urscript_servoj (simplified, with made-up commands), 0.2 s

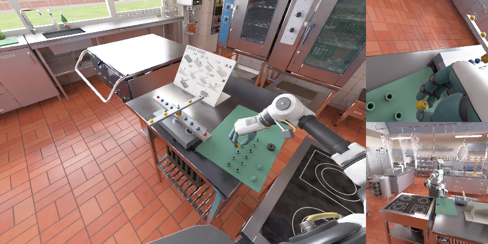R joints 1 69 90 -77 76 111, 376 -370 120, 0 0 -100, 43 91 0, 8, tips 14 36 124, 25 59 126, 6 58 125, -9 41 58, -21 40 52. Torso joints 435. Base. Head -17 44. Camera 70 -30 622, 69 -21 -69, -29 -96 0
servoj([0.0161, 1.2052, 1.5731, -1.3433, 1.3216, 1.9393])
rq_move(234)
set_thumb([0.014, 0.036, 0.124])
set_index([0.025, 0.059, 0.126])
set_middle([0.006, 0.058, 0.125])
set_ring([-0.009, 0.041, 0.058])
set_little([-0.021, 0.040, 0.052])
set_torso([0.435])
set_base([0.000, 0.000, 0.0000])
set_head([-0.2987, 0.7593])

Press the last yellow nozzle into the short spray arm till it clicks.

servoj([0.0168, 1.2039, 1.5718, -1.3439, 1.3223, 1.9383])
rq_move(255)
set_thumb([0.018, 0.059, 0.115])
set_index([0.021, 0.045, 0.120])
set_middle([0.005, 0.049, 0.120])
set_ring([-0.010, 0.042, 0.056])
set_little([-0.021, 0.041, 0.052])
set_base([0.000, 0.000, -0.0003])
set_head([-0.2976, 0.7585])
